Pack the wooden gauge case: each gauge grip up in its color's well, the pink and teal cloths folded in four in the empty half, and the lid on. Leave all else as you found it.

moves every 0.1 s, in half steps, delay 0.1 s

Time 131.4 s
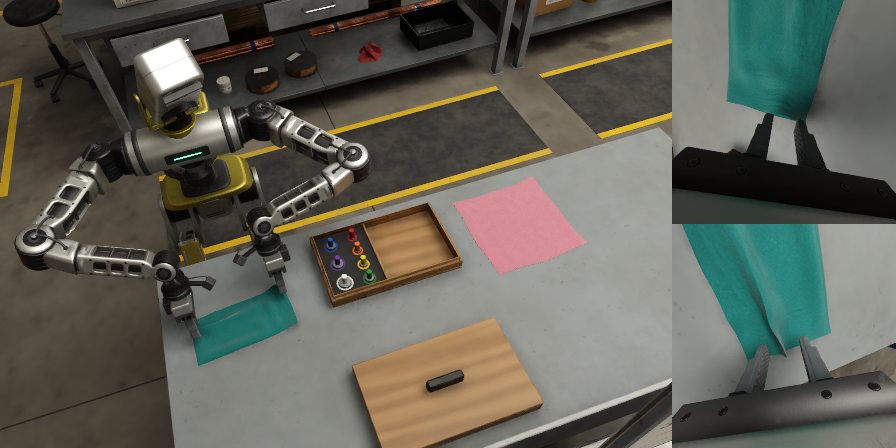C551 R385798407512594468532466412040e309726427 L440796437512594468467534588028e494737494

R490450512e492488506 L476444495502510498500e491466482
R480442511e474464511 L478466491504520498500
R466440511 L486486492508528496500
R454446513506500502500 L488494492508532496500
R444458512512500504500 L486496490508532498500
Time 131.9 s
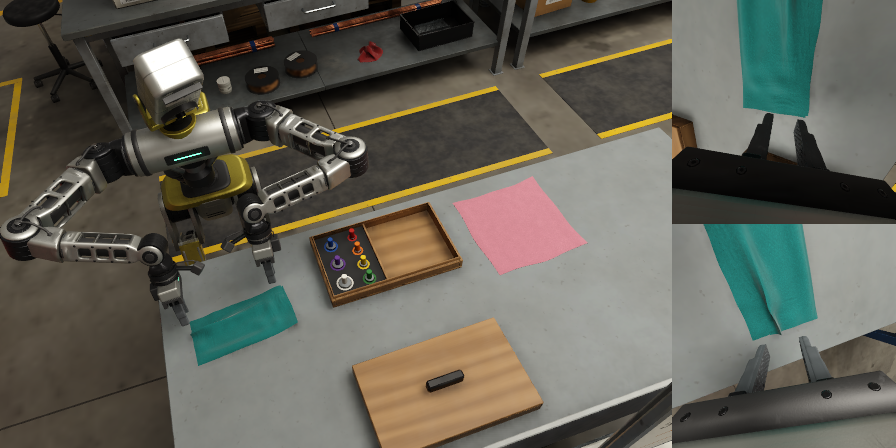C551 R380784410512594468532465412040e302718429 L435784437509595470482531593028e492730491

R438464510510500504500 L486496486506532498500
R434470510510500504500 L484498486506532496505
R432472510510500504500 L483500483508532496500
R432472508510500504500 L483502483508532496508
R438474508508500504500 L483502483506532496500
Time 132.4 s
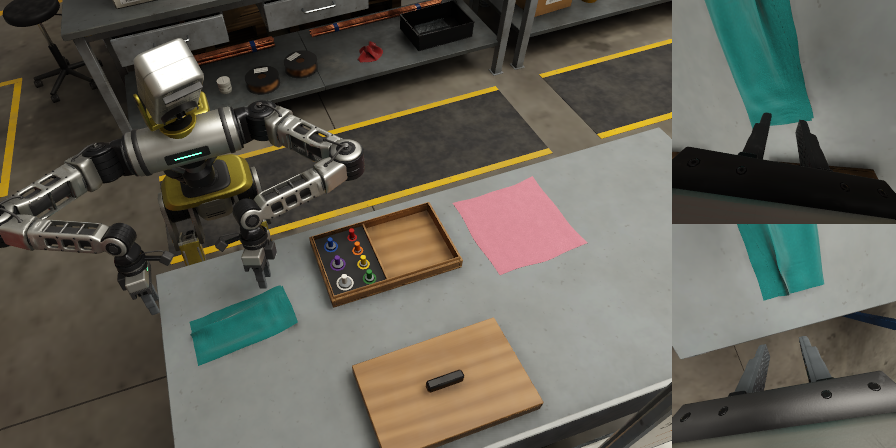C551 R363774413509597477533475409040e286716437 L431783433503597475512524596033e489729487

R448476506506500504500 L483500481506532498509
R458482505506500502500 L483500481508532498500
R468486503506502502500 L483500483508532496509
R478492501 L483500483508532496500
R488496502 L485500482506532496509
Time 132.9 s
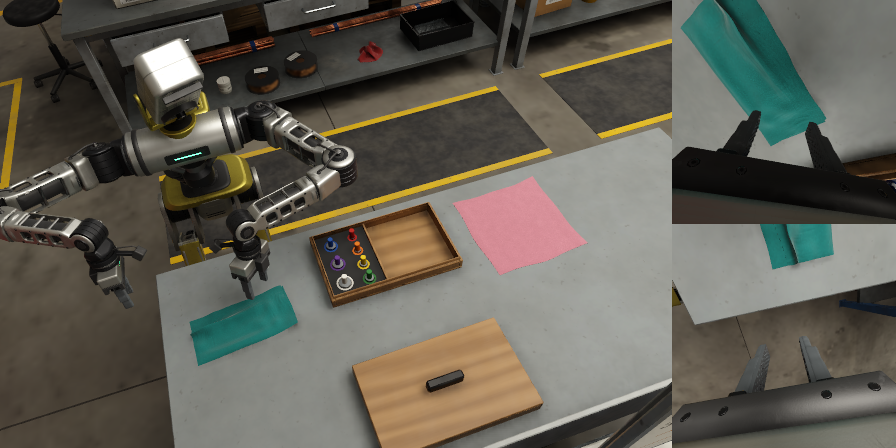C551 R349768415507598483534482408040e276717444 L426784428499598482542517589059e484729481

R494498502 L485502482506532496500
R498498500 L483500483508532498500
L483500483508532498500
L483500483506532496500
L485500482506532496500
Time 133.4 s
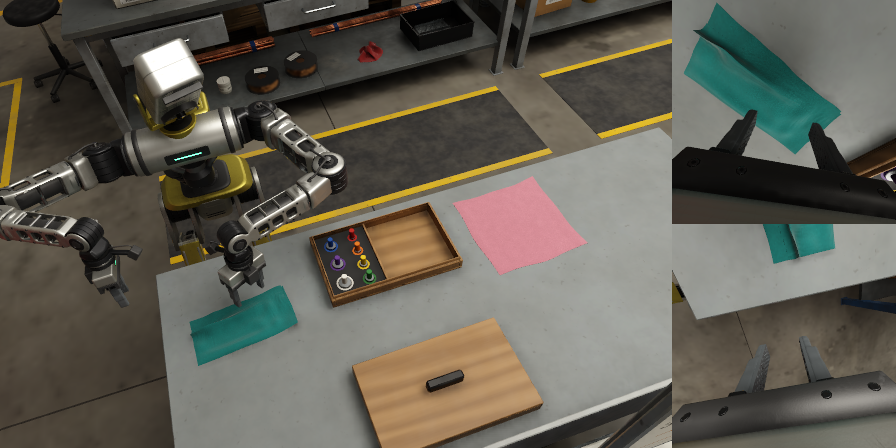C551 R347767415506598483534482407040e275717445 L421784423497599490568509573068e478729475

L485500482506532496500
L485500482508532496500
L485500484508532496500
L484500486506528498500
L488500486504524498500
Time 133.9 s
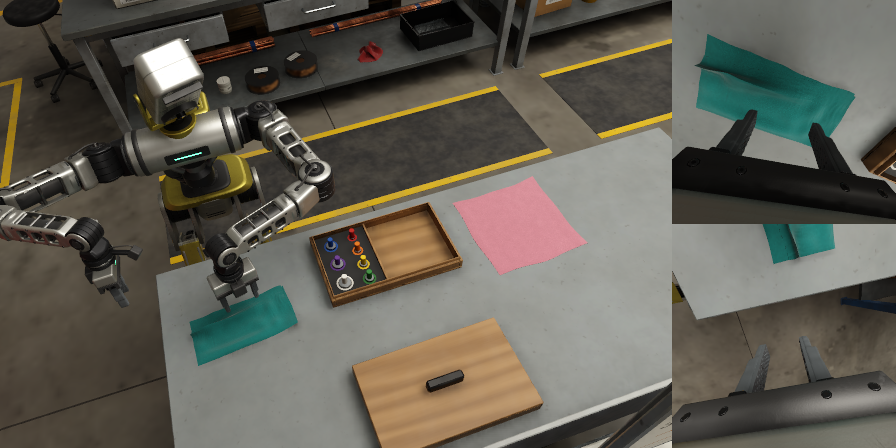C551 R347767415506598483533482407040e275717445 L417784418499600497587502549068e470729470

L492500490504518498500
L494500494502510498500
hold
hold
L502500500500500500500
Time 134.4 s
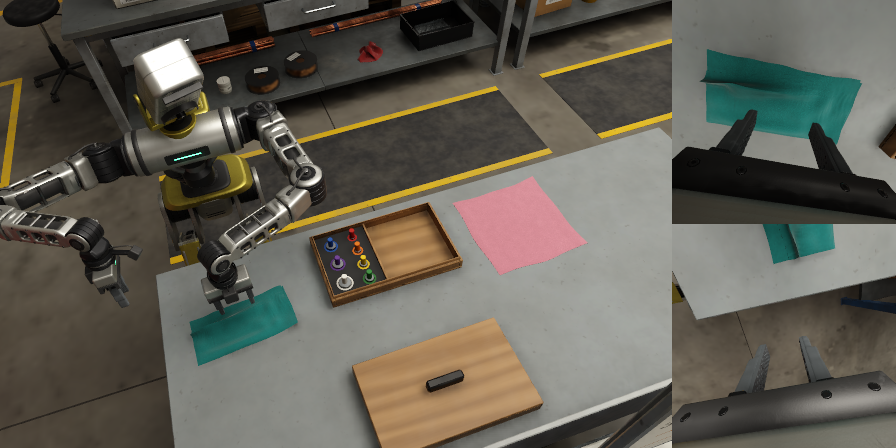C551 R347767415506598483533482407040e275717445 L415784416500600500593500536068e465729467

hold
hold
R504502498502500500500 L506500502
R510506498 L516500506
R522510497502500502500e518490485 L532500513
R532514493504500502492e535488475 L543500517
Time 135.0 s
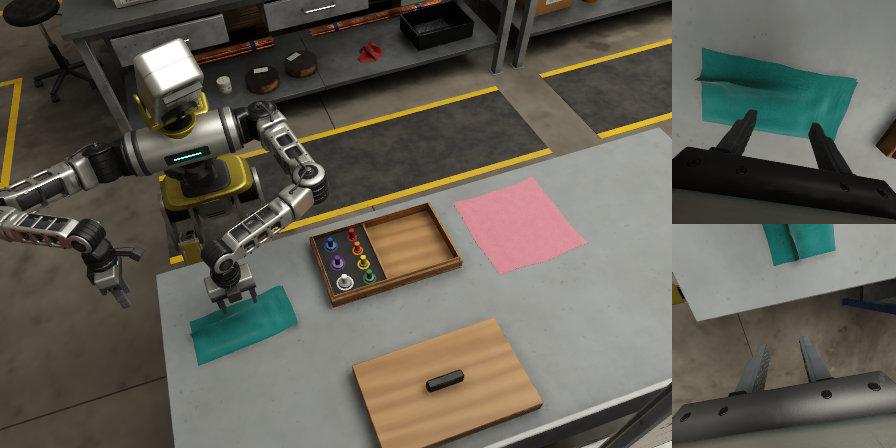C551 R349768415506599484533483407040e276717445 L417784417500600500593500536068e467728468

R546518489506498502500e545492467 L553502520
R554524490508500502500e553494464 L555502520
R562526488508500502500 L553500520
R566528486508500502500 L549500518
R568528486508500502500 L536500513
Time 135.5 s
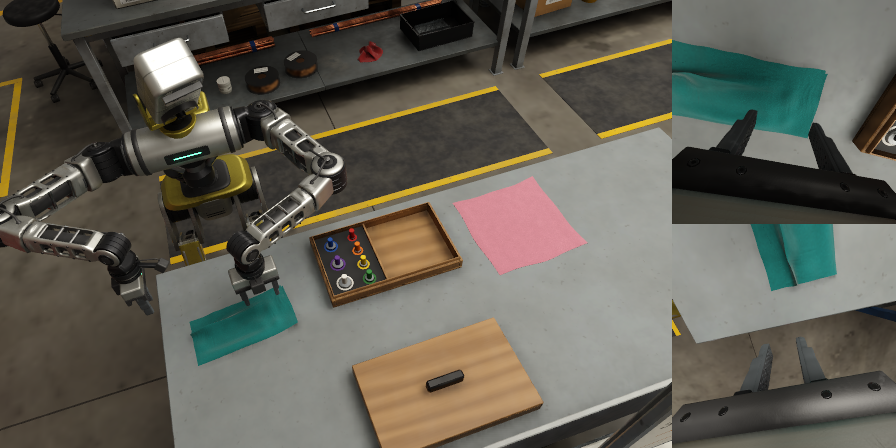C551 R363774412503600491534490407032e290715435 L432784422500600500593500536068e478728476

R568530486508500502500 L522500509
R566534486510500504500
R562540488510500504500 L502500500
R552552488
R540560489
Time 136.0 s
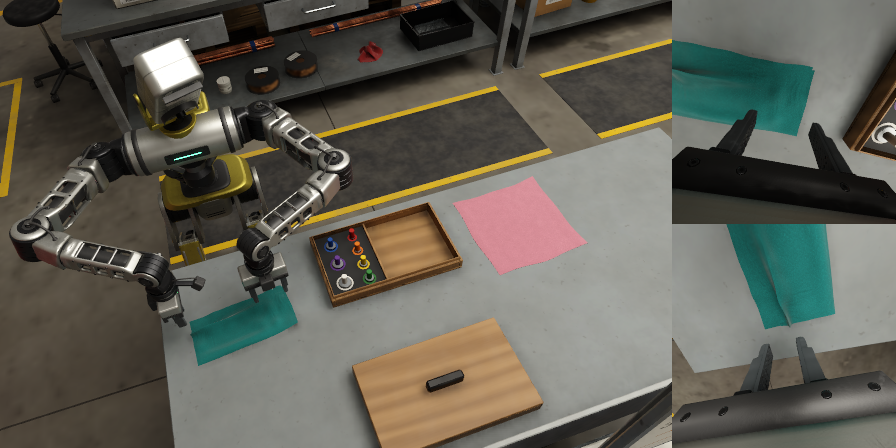C551 R381784408500600500534500406032e311719427 L436784424500600500593500536068e482729479

R528562491
R518560493
R510552494
R506542498
R504528498
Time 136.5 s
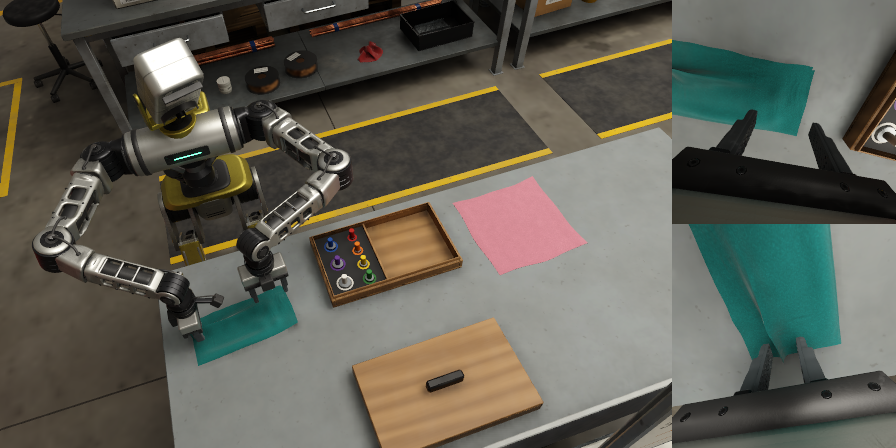C551 R387800406500600500534500406032e320727425 L436784424500600500593500536068e482729479

R502516498
hold
R500502500
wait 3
R500502500
R500504500
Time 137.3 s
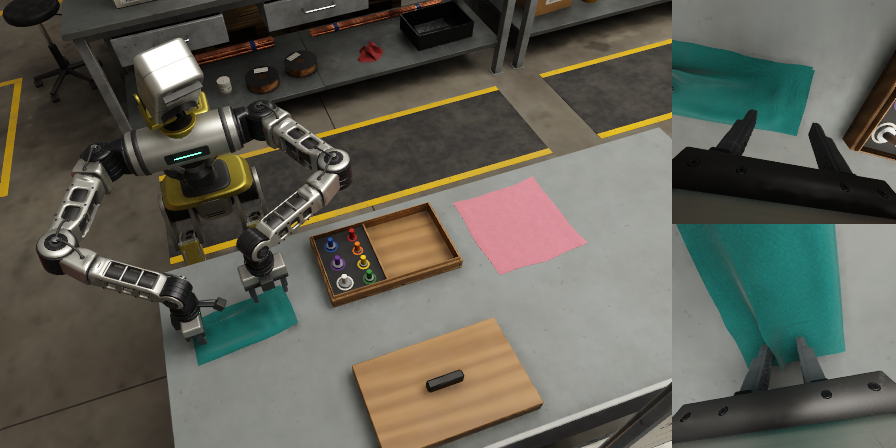C551 R388803406500600499534499406032e321730425 L436784424500600500593500536068e482729479

R500506500
R500506500
R500506500
R500506502502500500505
R498506504
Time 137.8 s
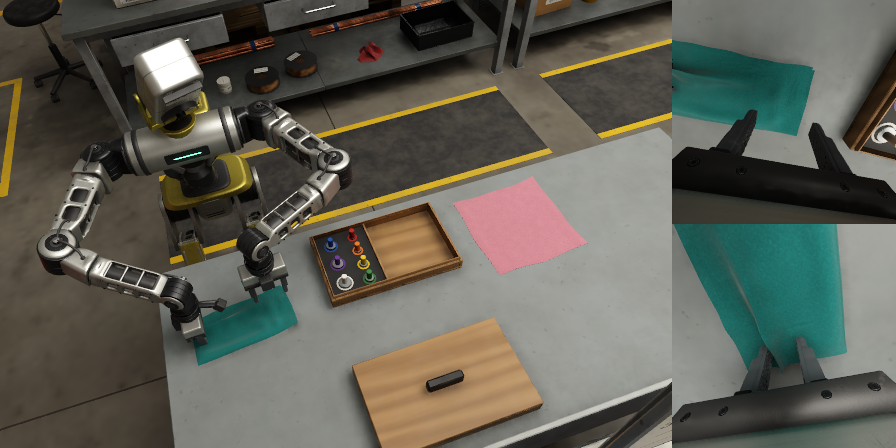C551 R388804406500600499534499406032e321730425 L436784424500600500593500536068e482729479

R498506506500500500509
R498506506
R498506506500500500506
R496506508
R496506510502500500505
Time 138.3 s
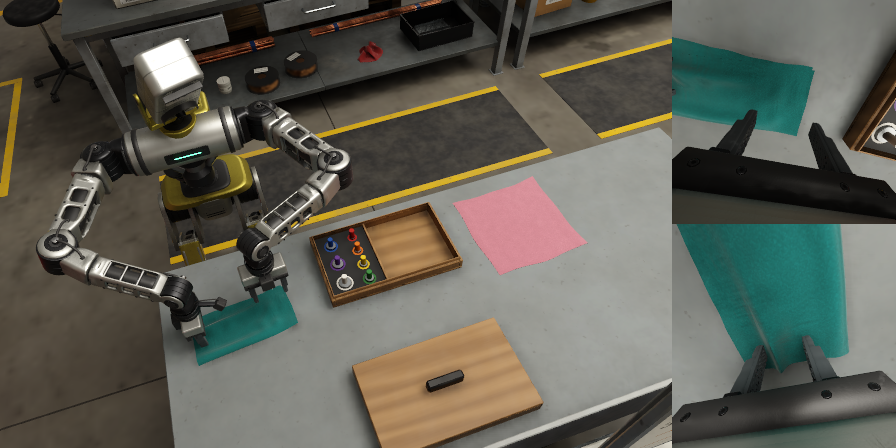C551 R388804406500600499534499406047e320730425 L436784424500600500593500536068e482729479

R496506508
R496506508500500500506
R496506508
R496506508502500500506
R496506508
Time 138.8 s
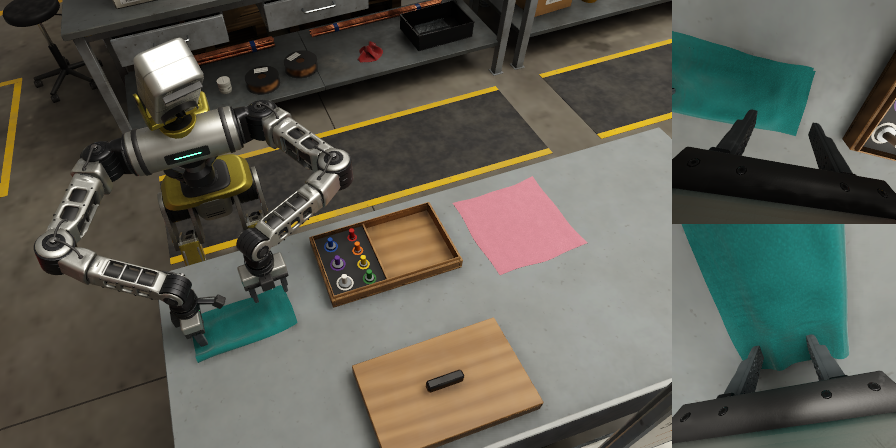C551 R387804408501600499534499406057e319730425 L436784424500600500593500536068e482729479

hold
R498506504500500502500
hold
hold
R498496502
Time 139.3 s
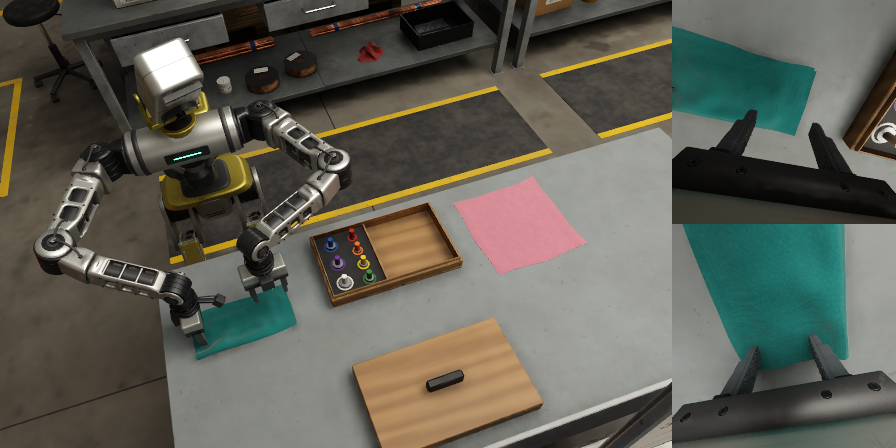C551 R387804409500600500534500406063e319730425 L436784424500600500593500536068e482729479

R498482502
R498460502
R494440502
R480426503 L496500498
R464424505498500498500 L488502496
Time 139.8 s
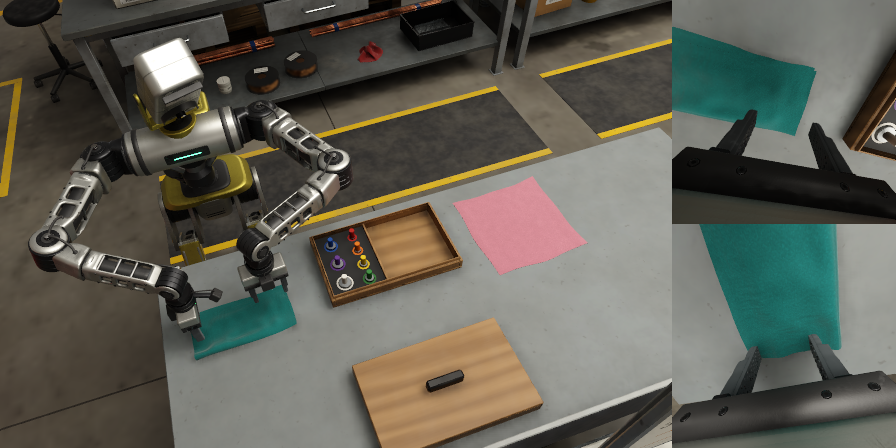C551 R386796409500600500534500406063e317726425 L436784424500600500593500536068e482729479

R446436506494500498500 L476506491
R432448510490498498500 L466508489
R424456512490498496500 L458510485
R422460512490500496500 L453510483
R422462510492500498500 L451512482
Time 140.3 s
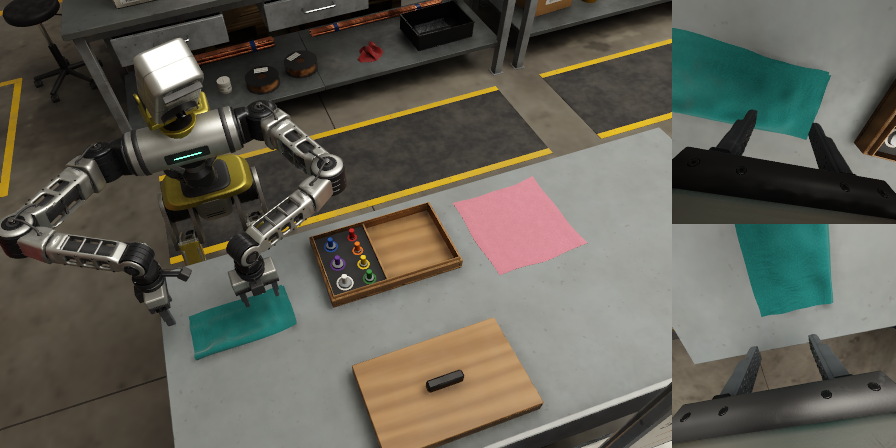C551 R370779412503600493535493407063e298718431 L429785421500600500593500536068e477729475

R422462510492500498500e425490546 L453512483
R430466510492500498500 L457510483
R440472510494500498500 L462508487
R458480507496500500500 L474508491
R474488503498500500500 L484504494
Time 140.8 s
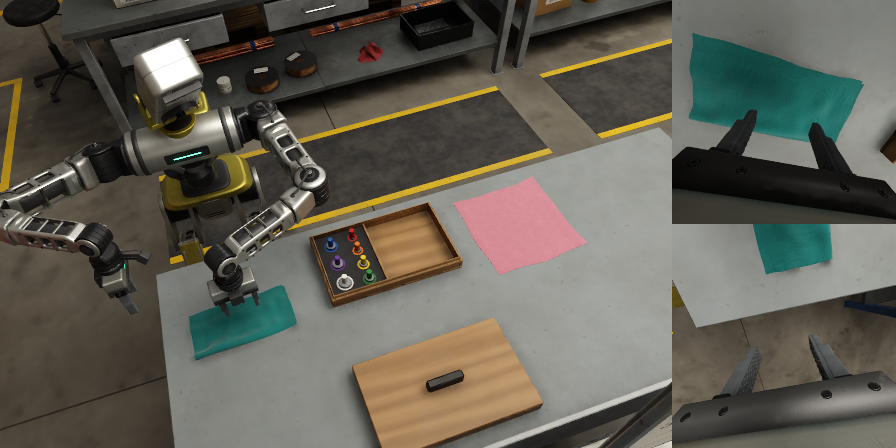C551 R352770414506599486534484407063e278717443 L417788417500600500593500536068e467731468

hold
hold
R500500500 L500500500
hold
L500502500500500500496
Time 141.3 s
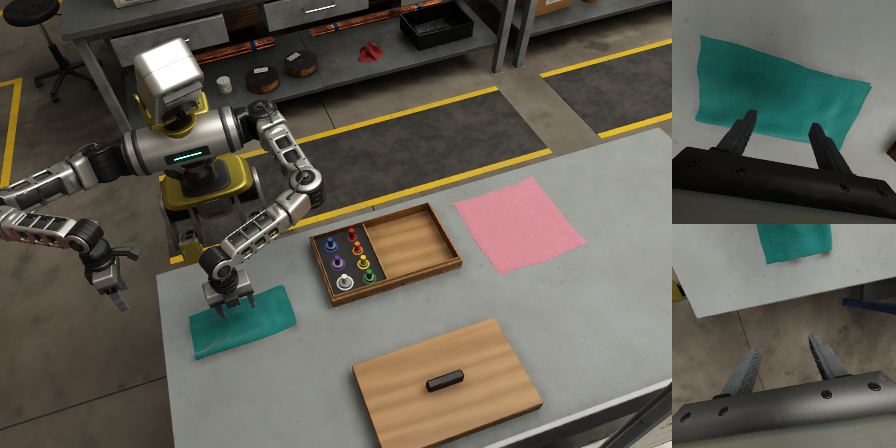C551 R347768415506599484534483408063e275718445 L414789416500600500593500536068e465731467

L500508500
L500516500
L498530498500502500500
L498542498
L498548498
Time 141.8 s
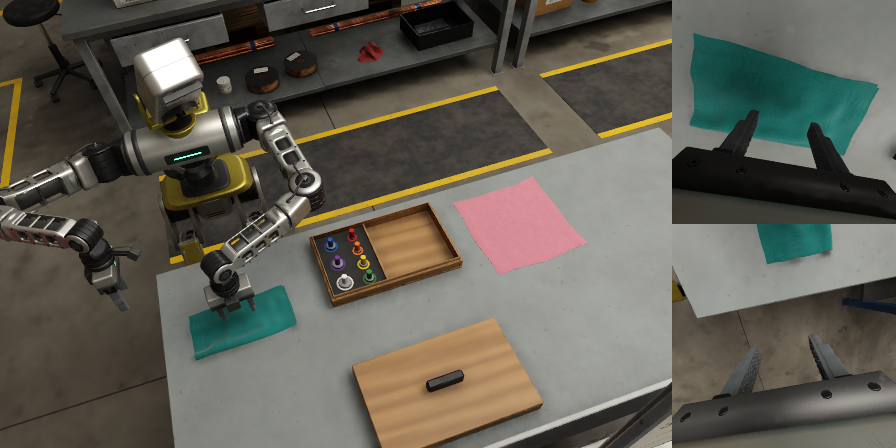C551 R347768415506599484534483408063e275718446 L414794416500600500593500535064e464733467

L498546498500502500500
L498534498
L500520500
L500510500
hold
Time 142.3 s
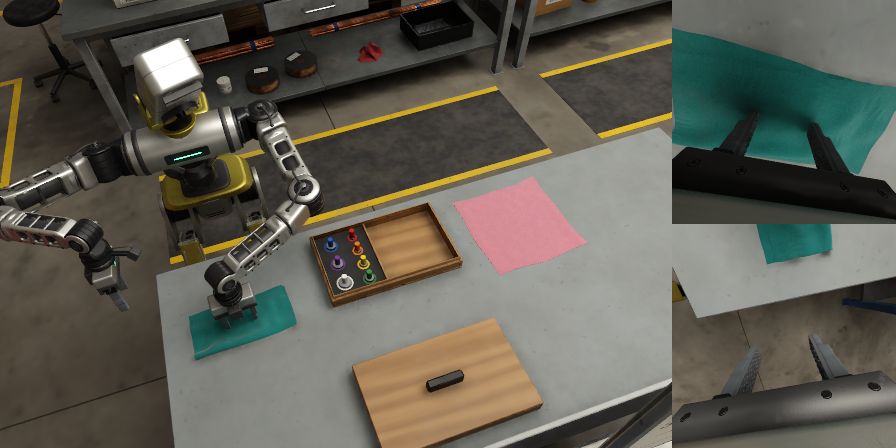C551 R347768415506599484534483408063e275718445 L414803415500600500594500535064e463738466

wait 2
L500502500
L500504500
L500506500
hold
L502504500
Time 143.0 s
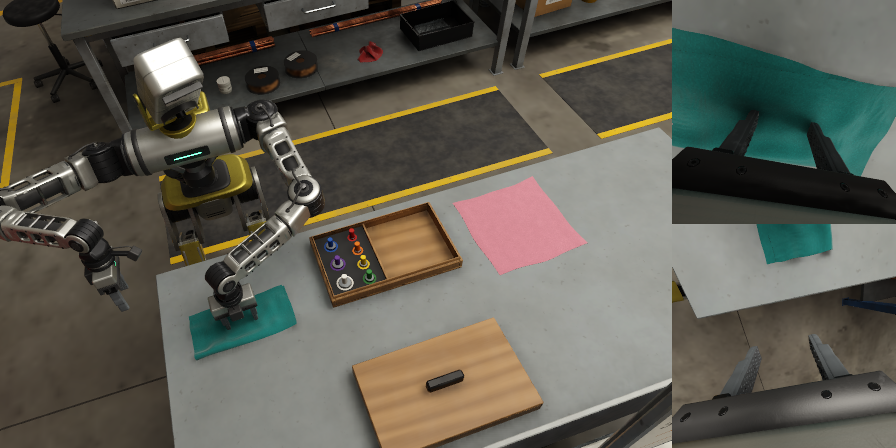C551 R347768415506599484534483408063e275718445 L413804415500600500594500535064e463739466

L500504500500500500494
L500506500
L500508500
hold
L502508500500500500495
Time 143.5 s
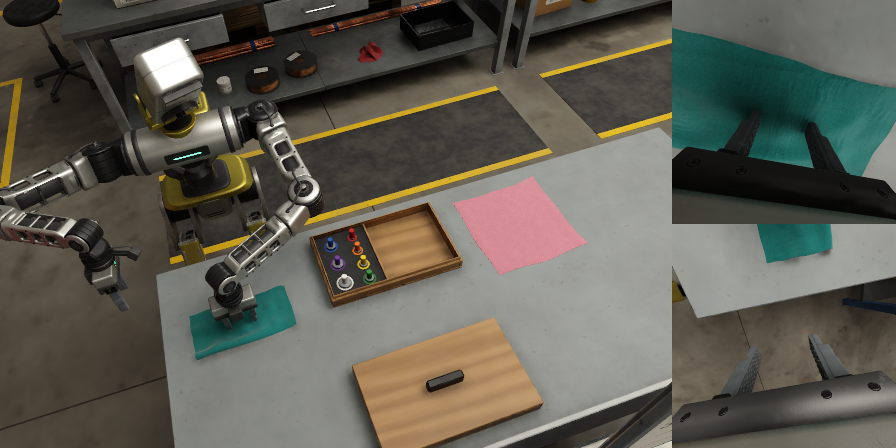C551 R347768415506599484534483408063e275718445 L413804415500600500594500535058e463739466

hold
L502508502500500500495
hold
L500508500502500500494
hold
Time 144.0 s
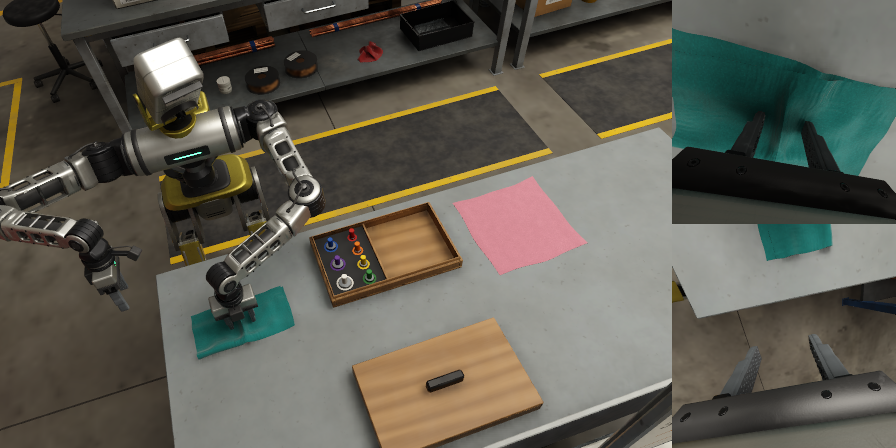C551 R347768415506599484534483408063e275718445 L414804415500600499594500535049e463739467

L500508502500500500495
hold
L500510502502500500495
hold
L500508502500500500495
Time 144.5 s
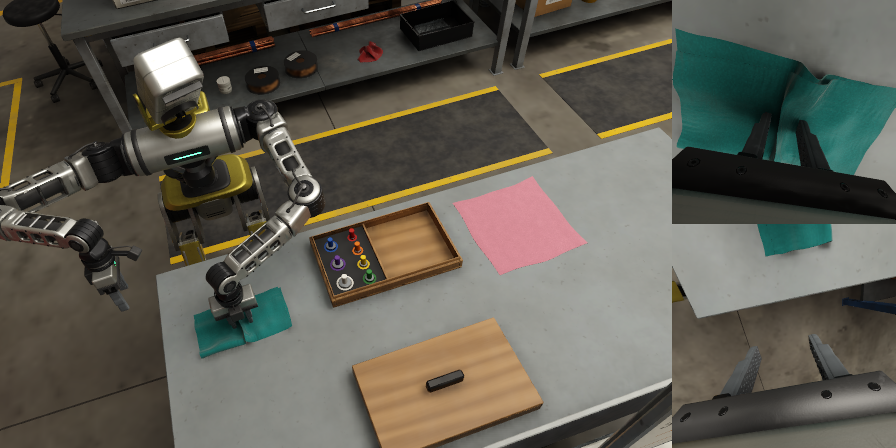C551 R347768415506599484534483408063e275718445 L414804415500600500594500535034e463739467

hold
L502508502502500500494
hold
L500508500500500500495
hold
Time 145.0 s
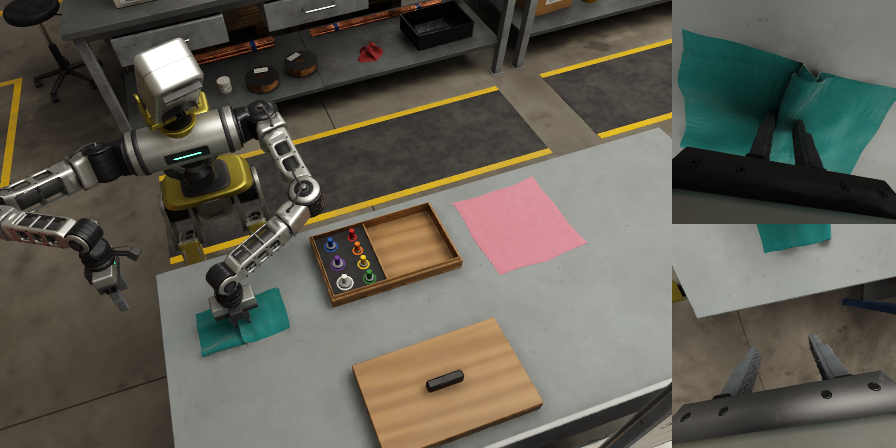C551 R347768415506599484534483408063e275718446 L414804415500600500594500535024e463739467

L500508502500500500494
hold
L500508500502500500494
hold
L500510502500500500497
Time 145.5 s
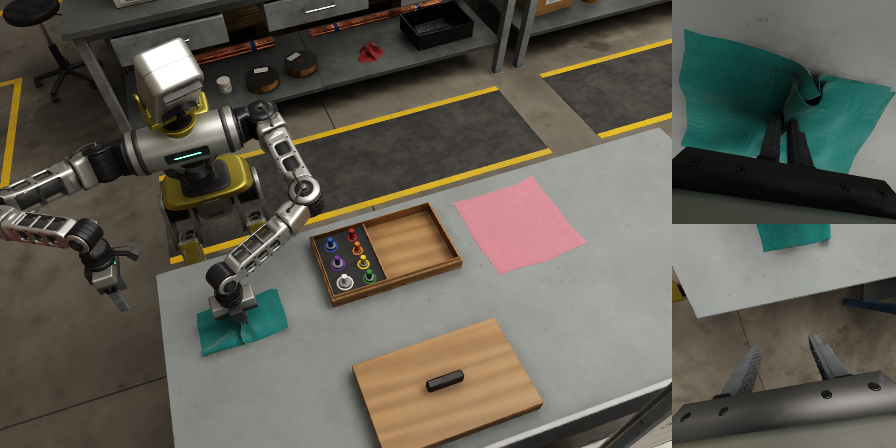C551 R347768415506599484534483408063e275718445 L414804415500600500594500535009e463739467

L500508502500500500500
hold
hold
L500510502
L500510502502500500490
hold
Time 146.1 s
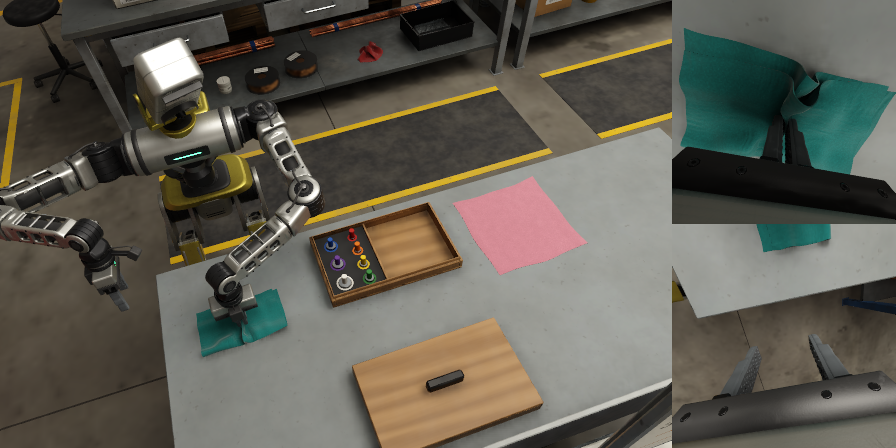C551 R347768415506599484534483408063e275718445 L414804415500600499594500535005e463739467

hold
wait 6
L500500500
L500498502
L500488502
L500474500
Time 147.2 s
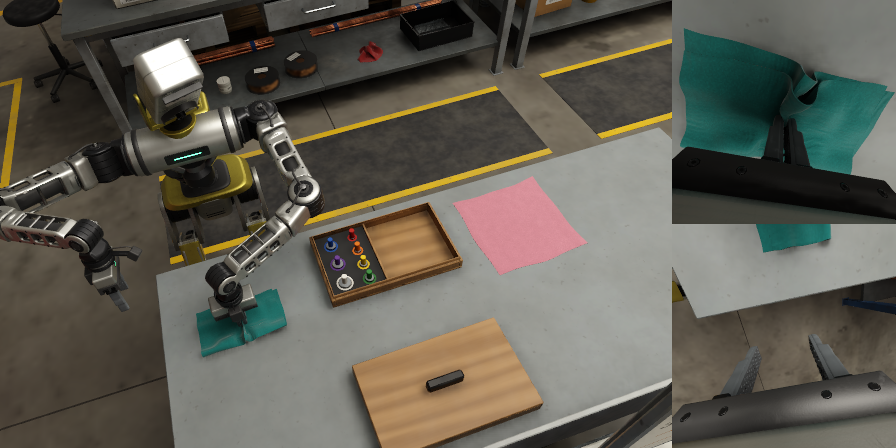C551 R347768415506599484534483408063e275718445 L414804415500600500594500535004e463739466

L500464500
L500460500
L500460500
L500460500
L500460500
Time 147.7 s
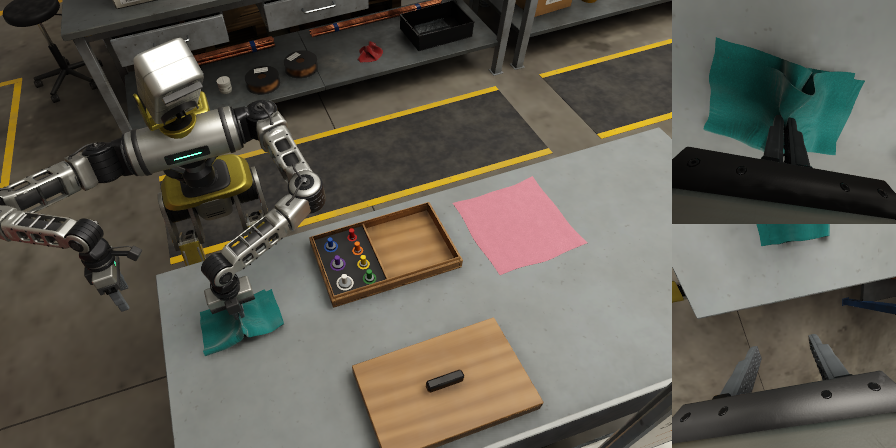C551 R347768415506599484534483408063e275718445 L414795415500600500594500535004e464735466

L500458500
L500460500
L500460500
L500460500
L500458500
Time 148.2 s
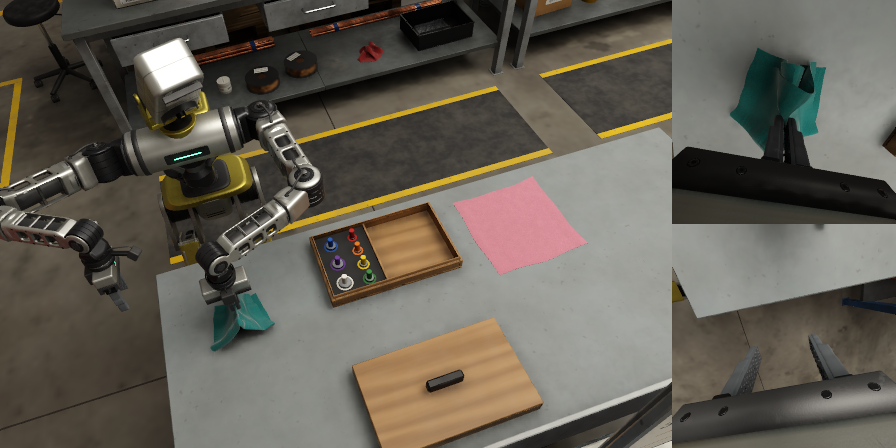C551 R347768415506599484534483408063e275718445 L414783415500600500594500535004e464729467

L500460500
L500460500
L498464498
L498470500
L500478500
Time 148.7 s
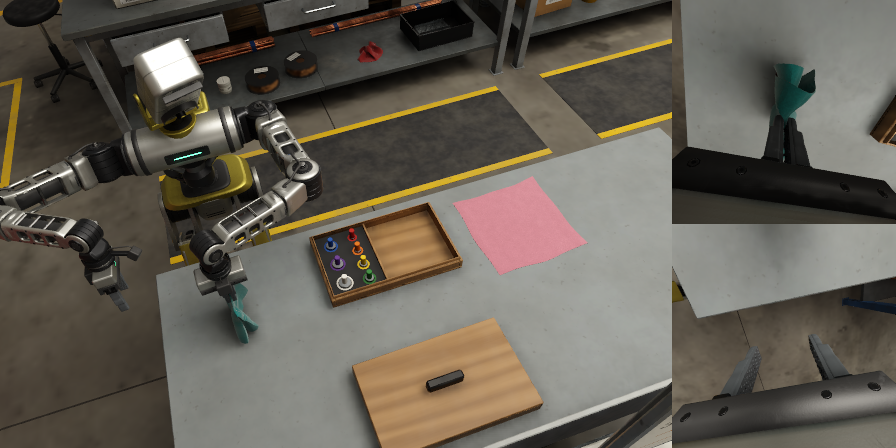C551 R347768415506599484534483408063e275718445 L413772415500600500594500535004e463724467

L502488500
L500494500
L500498500
hold
hold
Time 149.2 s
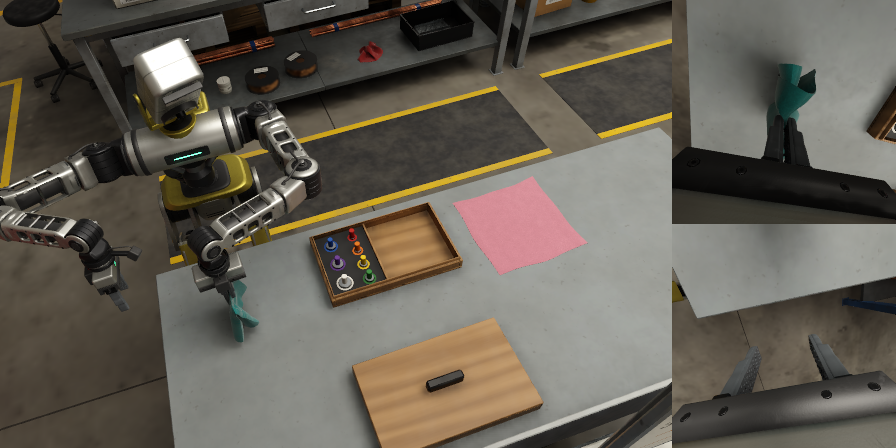C551 R347768415506599484534483408063e275718445 L414769415500600500594500535004e463722467

hold
hold
hold
hold
hold
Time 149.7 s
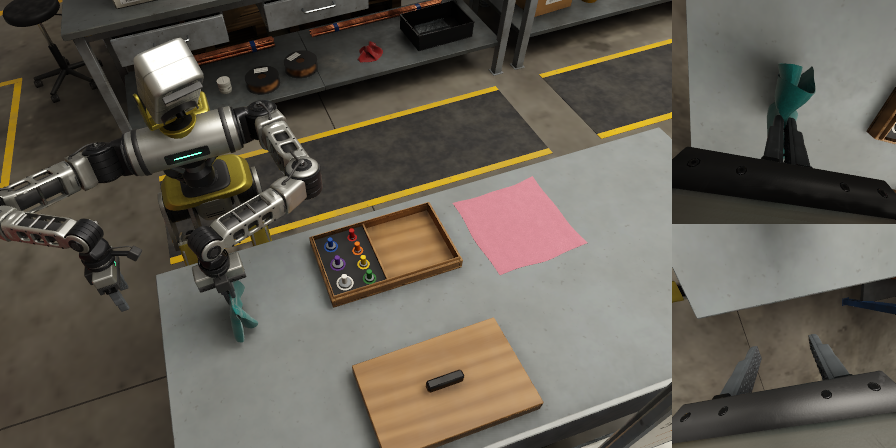C551 R347768415506599484534483408063e275718445 L414769415500600500594500535004e463722467

hold
hold
hold
hold
hold
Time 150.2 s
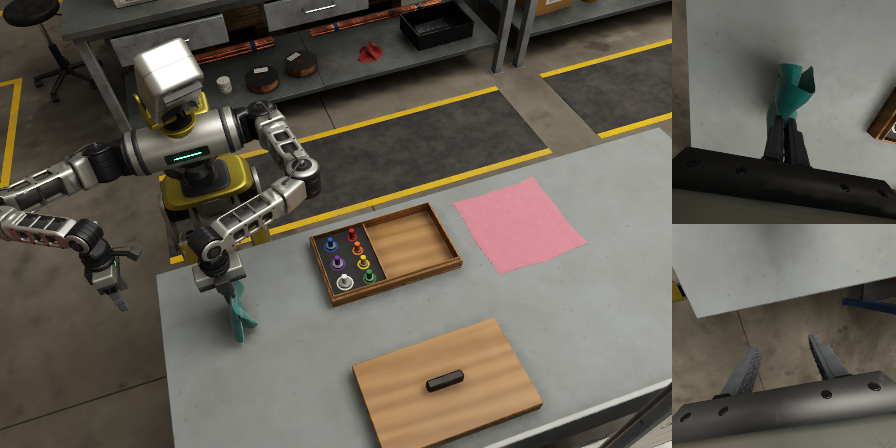C551 R347768415506599484534483408063e275718445 L414769415500600500594500535004e463722467

hold
hold
hold
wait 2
L506498500500498500500
L514496500500496500500
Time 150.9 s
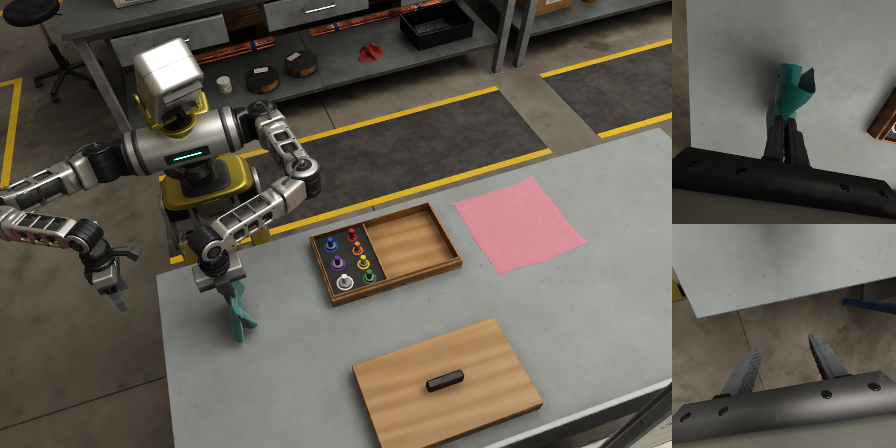C551 R347768415506599484534483408063e275718445 L414769415500600500594500535004e463722467

L528492501498492500500
L540488501494486500500
L556484504492480500500
L570480504494476500500
L582478505494474498500
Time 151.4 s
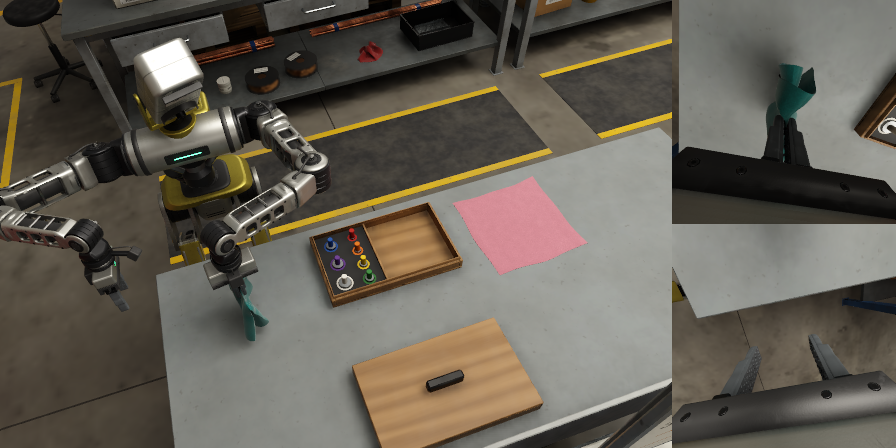C551 R347768415506599484534483408063e275718446 L423767416500600496590501545004e470721471

L586478505492472498500
L588480507490472498500
L590482507492472500500
L588486507492472500500
L586490507492472502500
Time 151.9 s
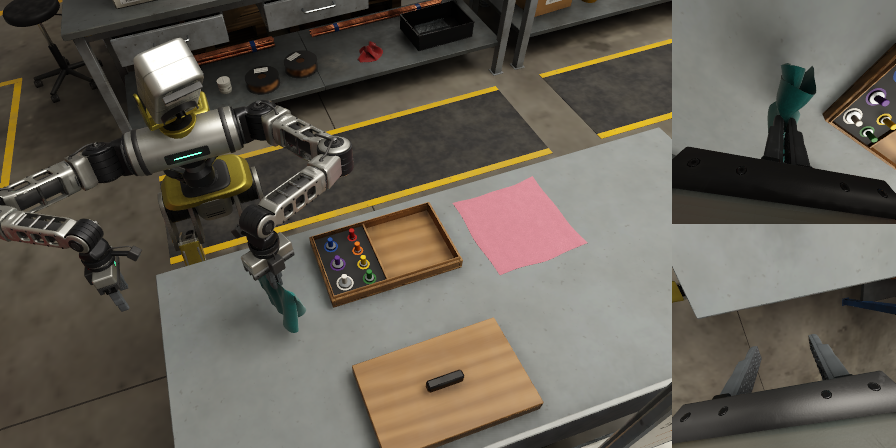C551 R347768415506599484534483408063e275718446 L446761417503599489575505566004e484719482

L586492509492470502500
L586494511492468504500
L588498511492470504500
L590500509492470504500
L590500509492470504500
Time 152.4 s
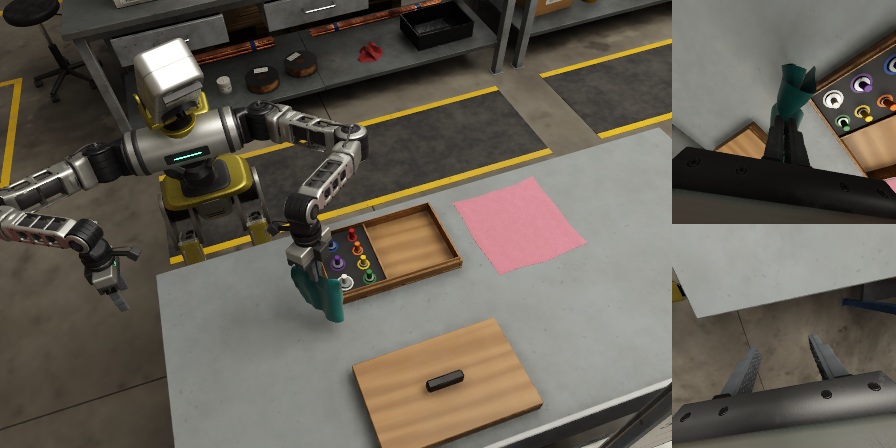C551 R347768415506599484534483408063e275718446 L471759419504598482553513584004e494721495

L590500511492470504500
L590500511492470504500e519502541
L592500511492472504500e515500534
L590500511492470504500e511502528
L588502511492468504500
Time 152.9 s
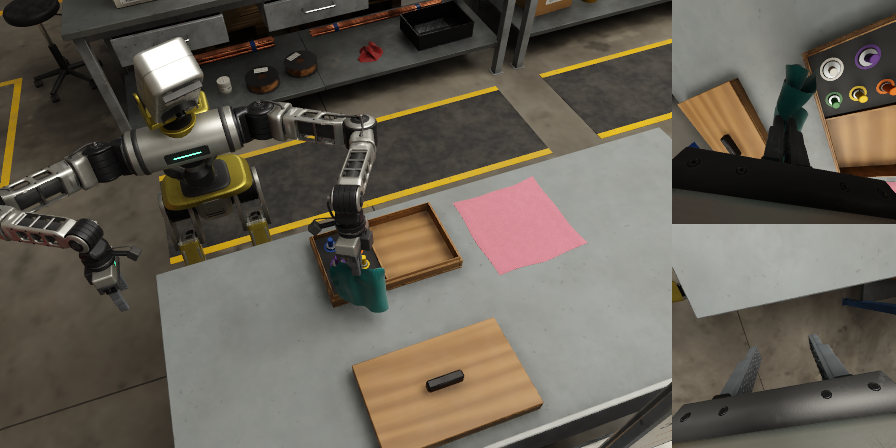C551 R347768415506599484534483408063e275717445 L496759422506597476527521594004e499722505

L582502511490468504500
L576504514490468504500
L578508516492472504500
L583514519492476506500
L581520523490474506500
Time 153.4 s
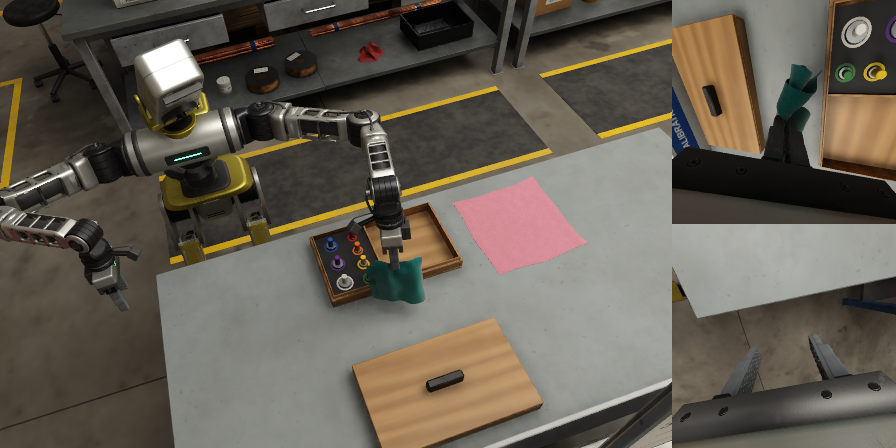C551 R347768415506599484534483408063e275718446 L519760426509595471498530595004e502724511

L573524526490470508500
L559522526492472508500
L543520525494478506500
L531520529496488502500
L523518531
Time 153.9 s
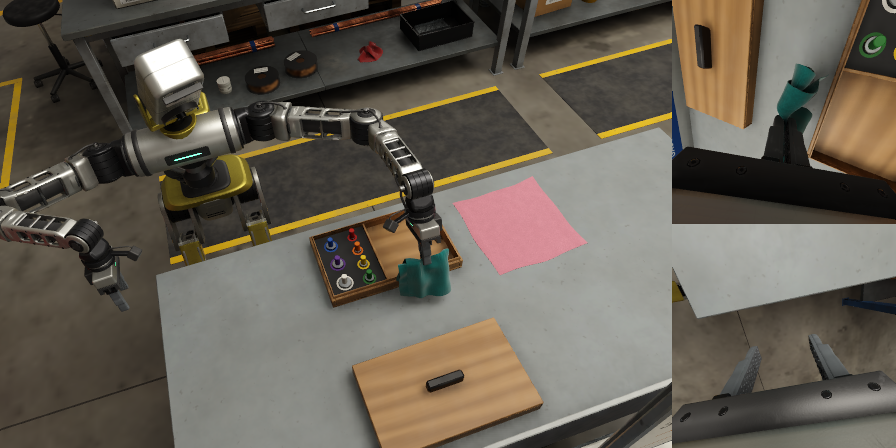C551 R347768415506599484534483408063e275718446 L537766433511593465473536589004e503727517

L515514524
L505510516
L498506516
L493506520
L491510530502500502500
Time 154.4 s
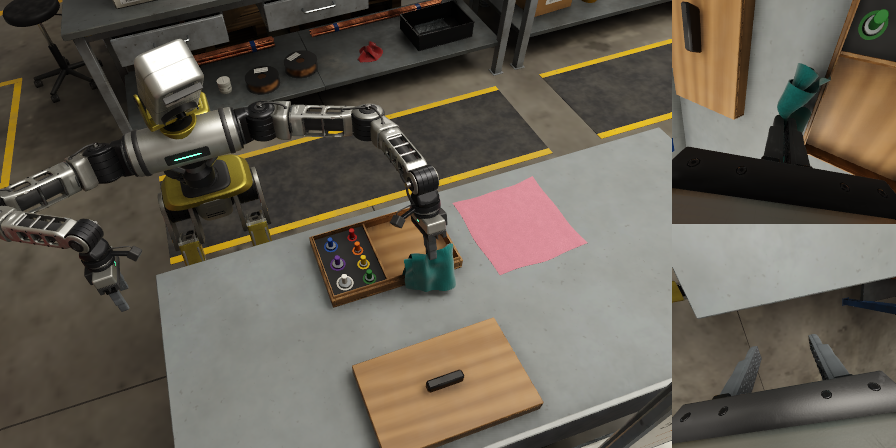C551 R347768415506599484534483408063e275718446 L540770439512593465472537589004e505729523

L489514538
L487516542502500502500
L485516542504500502500
L485516540
L487520538
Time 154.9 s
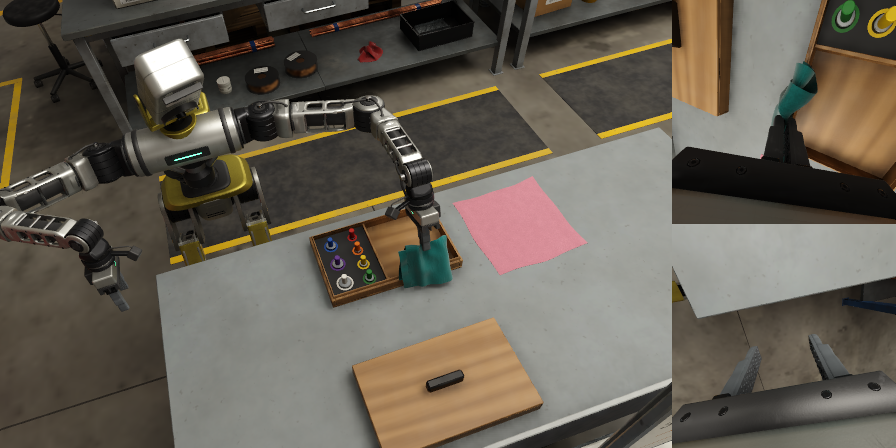C551 R347768415506599484534483408063e275718446 L537773448511593466472535589004e505730534

L489522538502500500500
L489524538
L489526536
L489526534500500502500
L489528534
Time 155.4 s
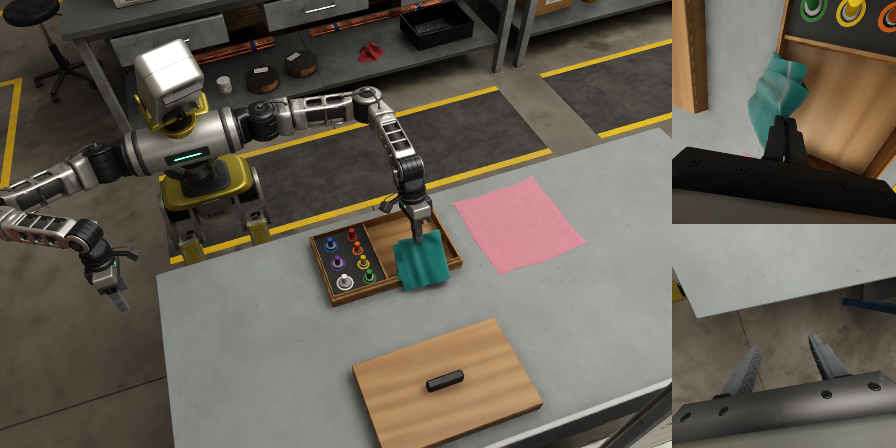C551 R347768415506599484534483408063e275718446 L534780459511594468472534590004e504731545

L489530534
L489530532
L491530532
L491528534
L489528534
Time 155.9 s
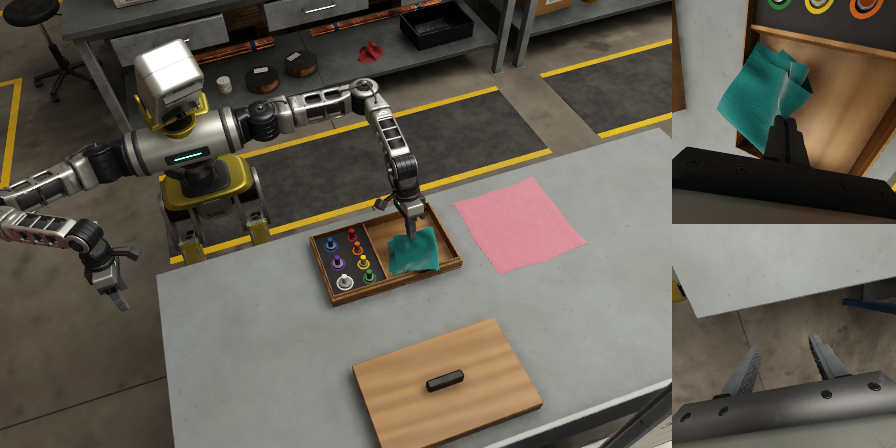C551 R347768415506599484534483408063e275718446 L531788468510594468472534590004e502731554

L489528532
L489530534
L489528534
L489526532
L491522526
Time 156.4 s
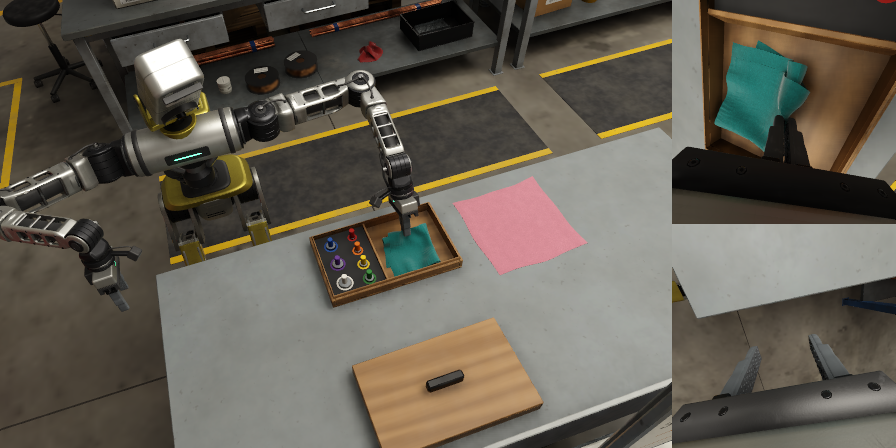C551 R347768415506599484534483408063e275718446 L528796477510594468472534590004e499730562

L495516520
L498510510
hold
L500500500
hold
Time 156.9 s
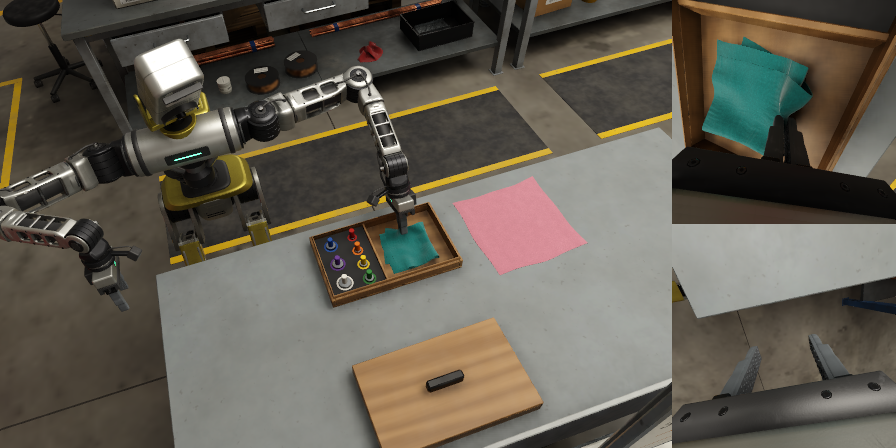C551 R347768415506599484534483408063e275718446 L527799482510594468472534590004e498729565

L500500500500500500510
hold
L500498500
hold
L500498500500500500512
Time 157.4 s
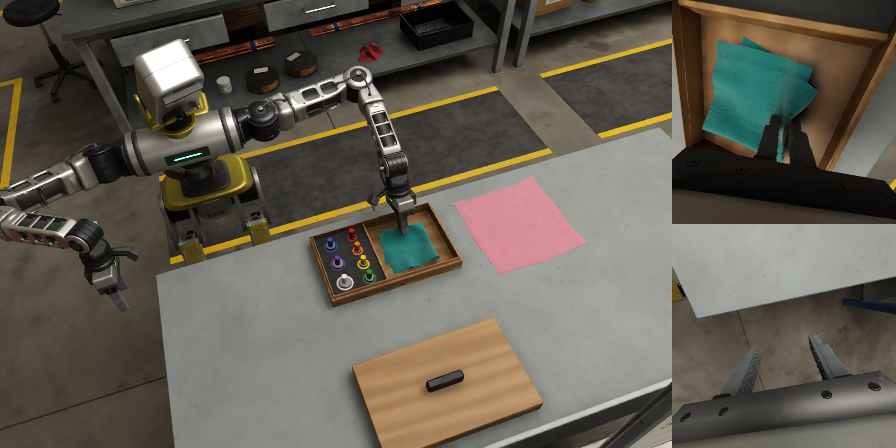C551 R347768415506599484534483408063e275718446 L527799482510594468472534590014e498729565

L500498502
L498498504
L498492504
L498486506
L496474510
